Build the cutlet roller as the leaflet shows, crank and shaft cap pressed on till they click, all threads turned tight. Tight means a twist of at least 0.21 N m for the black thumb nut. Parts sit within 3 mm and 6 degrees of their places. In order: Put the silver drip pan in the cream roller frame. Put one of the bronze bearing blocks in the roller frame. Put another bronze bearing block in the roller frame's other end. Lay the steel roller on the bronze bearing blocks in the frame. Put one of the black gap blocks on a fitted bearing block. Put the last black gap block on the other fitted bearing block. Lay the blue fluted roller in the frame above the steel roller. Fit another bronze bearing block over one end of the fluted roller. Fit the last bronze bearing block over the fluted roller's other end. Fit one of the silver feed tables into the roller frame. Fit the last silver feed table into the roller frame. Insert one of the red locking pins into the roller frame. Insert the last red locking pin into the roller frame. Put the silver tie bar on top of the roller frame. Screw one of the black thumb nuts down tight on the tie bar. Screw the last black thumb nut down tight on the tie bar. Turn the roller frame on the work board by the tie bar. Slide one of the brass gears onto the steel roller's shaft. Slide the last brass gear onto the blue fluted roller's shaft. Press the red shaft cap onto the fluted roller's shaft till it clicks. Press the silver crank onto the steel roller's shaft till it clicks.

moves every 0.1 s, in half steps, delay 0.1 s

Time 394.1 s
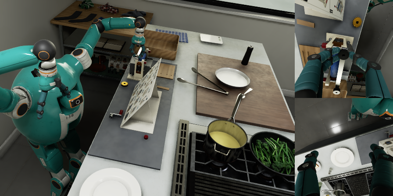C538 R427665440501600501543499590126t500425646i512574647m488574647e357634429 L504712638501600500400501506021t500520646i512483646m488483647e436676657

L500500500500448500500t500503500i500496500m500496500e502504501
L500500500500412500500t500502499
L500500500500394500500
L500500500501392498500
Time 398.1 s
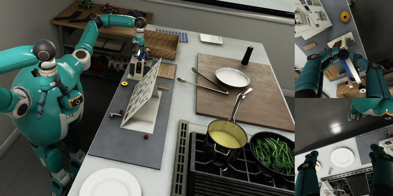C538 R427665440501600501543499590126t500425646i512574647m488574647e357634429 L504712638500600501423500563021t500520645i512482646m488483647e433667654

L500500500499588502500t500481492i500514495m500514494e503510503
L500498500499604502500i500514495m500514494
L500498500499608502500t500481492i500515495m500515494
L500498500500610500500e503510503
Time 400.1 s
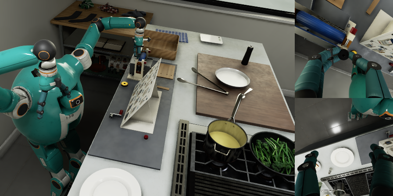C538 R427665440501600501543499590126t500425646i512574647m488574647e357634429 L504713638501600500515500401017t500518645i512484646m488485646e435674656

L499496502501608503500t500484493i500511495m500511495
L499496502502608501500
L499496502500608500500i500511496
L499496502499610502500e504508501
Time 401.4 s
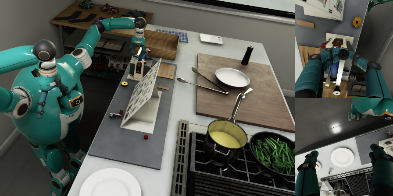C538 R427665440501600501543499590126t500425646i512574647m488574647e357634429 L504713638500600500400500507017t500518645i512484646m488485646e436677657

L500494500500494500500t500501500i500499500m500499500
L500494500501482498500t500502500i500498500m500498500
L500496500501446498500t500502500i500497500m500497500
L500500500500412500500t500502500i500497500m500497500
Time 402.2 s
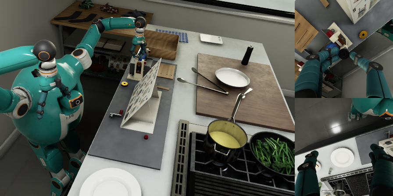C538 R427665440500600501543499590126t500425646i512574647m488574647e358635428 L504712638500600501424501435026t500523645i512479646m488480647e436676657

L500500500499392497500
L500500500500392500500
L500502500500390500500
L500500500501390498500e498500499
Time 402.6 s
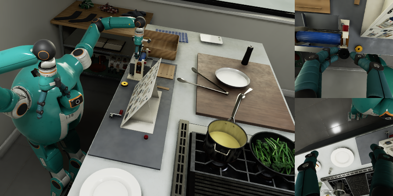C538 R427665440501600501543499590126t500425646i512574647m488574647e357634429 L504712638500600500495500400029t500524645i512478647m488478647e435674656

L500498500501390498500
L500500500501392498500
L500500500501392498500
L500500500500392500500e498498499
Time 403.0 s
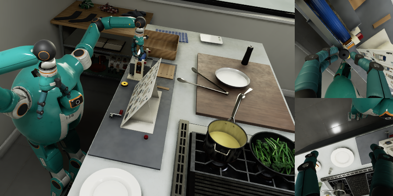C538 R427665440501600501543499590126t500425646i512574647m488574647e357635429 L504712638500600501570500428030t500524645i512478647m488477647e435673656

L500500500500392500500
L500500500501392498500
L500500500501392498500
L500500500501392498500e498498499
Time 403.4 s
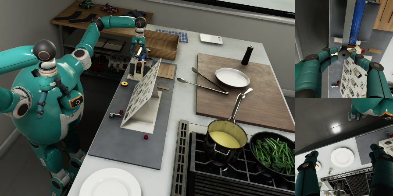C538 R427665440501600501543499590126t500425646i512574647m488574647e358635429 L504712638500600501600500501030t500524645i512478647m488477647e434672656

L500500500501390498500
L500500500499392497500
L500500500499390497500e498494499
L500500500500390500500
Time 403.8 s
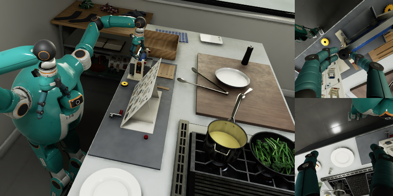C538 R427665440501600501543499590126t500425646i512574647m488574647e358635429 L504712638501600500569499573030t500524645i512478647m488477647e434670655

L500500500500392500500
L500502500500392500500e499494497
L500500500501392498500
L500500500501392498500
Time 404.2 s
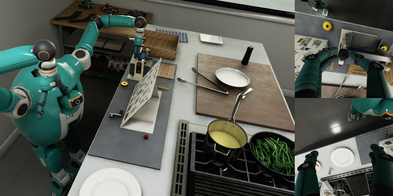C538 R427665440501600501543499590126t500425646i512574647m488574647e358634429 L504712638500600500494500600030t500524645i512478647m488477647e434669655

L498500499501390498500e496494499
L500500500500398500500
L500500500500438500500
L500500500500478500500
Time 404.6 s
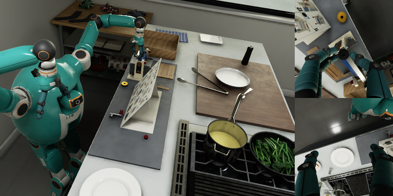C538 R427665440501600501543499590126t500425646i512574647m488574647e357634429 L504712638500600501425500566030t500524645i512478647m488477647e433667654

hold
hold
L500502500t500496500i500504500m500505500
L500504500500502500500i500505500
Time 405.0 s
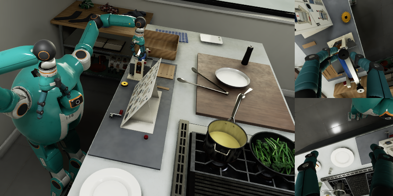C538 R427665440501600501543499590126t500425646i512574647m488574647e357634429 L504712638500600500418500558029t500524645i512478647m488478647e433667654

L500504500500504500500t500496500i500505500m500506500
L500502500500506500500t500499500i500501500m500501500
L500500500500512500500t500492497i500505498m500506498
L502500501500522500500t500481492i500513495m500514494
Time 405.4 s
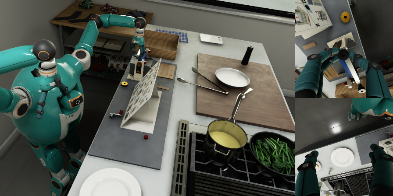C538 R427665440501600501543499590126t500425646i512574647m488574647e357634429 L504712638500600501421500561022t500521645i512482647m488482647e433667654

L502500501500556500500t500474487i500520491m500520491
L500498500500588500500i500519492e500510504
L500498500499604502500t500475488i500519492m500519492
L501498498499608502500i500519492
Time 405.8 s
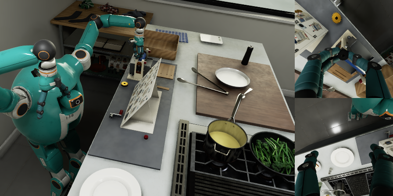C538 R427665440501600501543499590126t500425646i512574647m488574647e357634429 L504713638501600501458500591017t500518644i512484645m488484646e433668655

L501498498499608502500e503510503
L501498498499608502500
L499498497499608502500
L499498497500608500500e501508503
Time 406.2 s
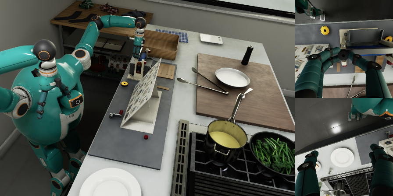C538 R427665440501600501543499590126t500425646i512574647m488574647e357634429 L504713639500600500536500593017t500518644i512484645m488484646e434670655

L499496497500610500500
L498496499499610502500
L498498499499608502500e503508503
L496496499500608500500
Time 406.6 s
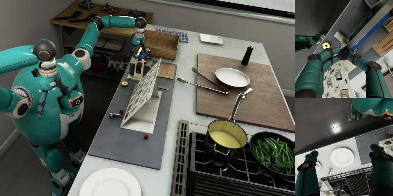C538 R427665440501600501543499590126t500425646i512574647m488574647e357634429 L505713638500600500593500538017t500518644i512484645m488484646e434671656

L496496499500608500500
L498496499501608503500e504508501
L498496499501608503500
L497496501500608500500t500476489i500518493m500518493
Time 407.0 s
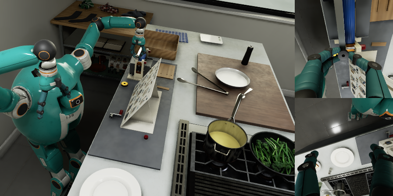C538 R427665440501600501543499590126t500425646i512574647m488574647e357634429 L505713638500600500591500459017t500518644i512484646m488485646e435672656

L497496501500608500500e499508502
L497496501501608503500
L497496501501606503500
L497496501499608502500t500478490i500517493m500517493e501508503
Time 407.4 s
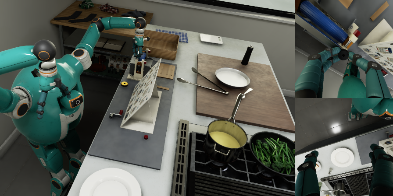C538 R427665440501600501543499590126t500425646i512574647m488574647e358635429 L504713638500600500534500406017t500518644i512484646m488485646e435674656

L497496503500608500500m500516493
L499496504500608500500i500516493
L499496502499608502500t500479491m500515494
L499496502501606503500e506508502
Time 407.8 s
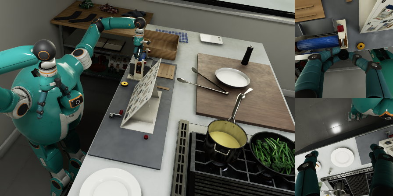C538 R427665440501600501543499590126t500425646i512574647m488574647e357634429 L504713638500600500456500410017t500518644i512484646m488485646e435675657

L499496502500608500500
L499496502500608500500
L499496502499608502500t500480491i500515494m500514494e504506500
L501496503499600502500
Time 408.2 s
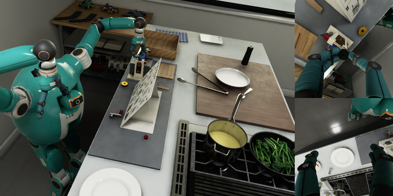C538 R427665440501600501543499590126t500425646i512574647m488574647e357634429 L504713638500600500405501469017t500518645i512484646m488485646e435676657

L501496503500564500500
Li500514494
hold
hold
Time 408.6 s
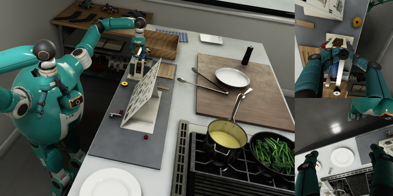C538 R427665440501600501543499590126t500425646i512574647m488574647e357635429 L504713638500600500400500507017t500518645i512484646m488485646e436677657

L502494501t500485494i500511496m500510496
L502492501500496500500t500495499i500504499m500504499
L502492501500492500500t500501500i500499500m500499500
L500494500501482498500t500502500i500498500m500498500
L500496500501446498500t500502499i500497499m500497499
L500498500500410500500t500502499e500498500
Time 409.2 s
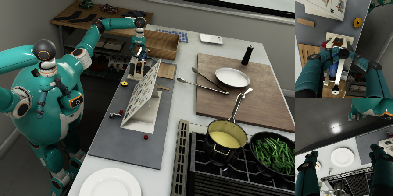C538 R427665440501600501543499590126t500425646i512574647m488574647e357635429 L504712638501600500400501501022t500521645i512482646m488483647e436676657

L500500500500394500500i500498500m500498500
L500500500501392498500
L500502500501392498500i500498500m500496500e498498499
L500500500501392498500t500500501i500498500m500497500
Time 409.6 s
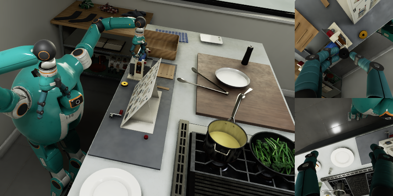C538 R427665440501600501543499590126t500425646i512574647m488574647e357634429 L504712638500600500425501434026t500523645i512480646m488481646e436675657

L500500500501390498500
L500500500499392497500t500501501i500499501
L500500500499392497500m500499500e498498499
L500500500500390500500
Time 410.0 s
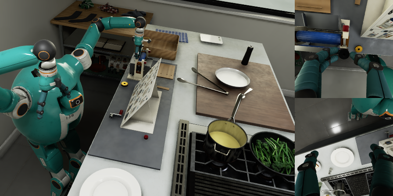C538 R427665440501600501543499590126t500425646i512574647m488574647e358635429 L504712638501600500496500400029t500524645i512478646m488478646e435674656

L500500500500390500500
L500500500501392498500e498496499
L498500499501392498500
L500500500501392498500
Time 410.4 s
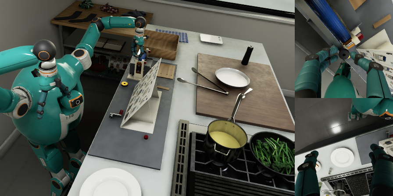C538 R427665440501600501543499590126t500425646i512574647m488574647e358635429 L504712638500600500570500429030t500524646i512477647m488477646e435673656

L500500500501392498500e498496499
L500500500500392500500
L500500500498392499500
L500500500501392498500e498496499
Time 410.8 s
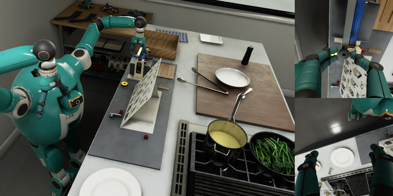C538 R427665440501600501543499590126t500425646i512574647m488574647e357635429 L504712638500600500600500501030t500524646i512477647m488477646e435672656

L500500500501392498500
L500500500501392498500
L500500500500390500500
L500500500500390500500e498496499
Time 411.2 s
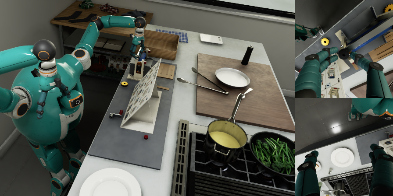C538 R427665440501600501543499590126t500425646i512574647m488574647e357634429 L504712638501600501568499573030t500524646i512477647m488477646e434670655

L500500500501392498500
L500500500501392498500
L500502500501390498500e499496497
L500500500501390498500
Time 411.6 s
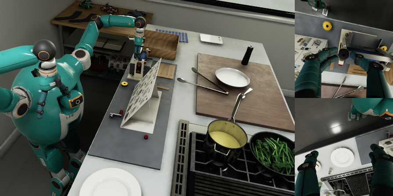C538 R427665440501600501543499590126t500425646i512574647m488574647e357634429 L504712638500600501494499600030t500524646i512477647m488477646e433668655

L500500500498392499500
L499498502498400499500
L499500502500436500500
hold
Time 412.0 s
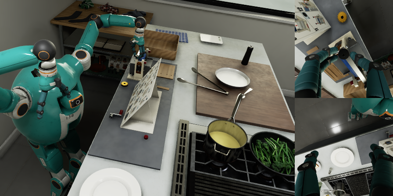C538 R427665440501600501543499590126t500425646i512574647m488574647e358635429 L504712638500600500424500565030t500524646i512477647m488477646e433667654

L501500498500496500500
hold
hold
L500502500500502500500t500495500i500505500m500503501
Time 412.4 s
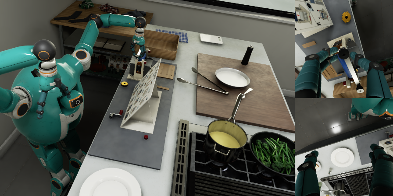C538 R427665440501600501543499590126t500425646i512574647m488574647e358635429 L504712638500600500418500557030t500524646i512477647m488477646e433666654

L500504500i500506500m500504501
L500504500500504500500t500495500m500504500
L500502500500506500500t500499500i500501500e499508504
L500500500500512500500t500492497i500505498m500505498
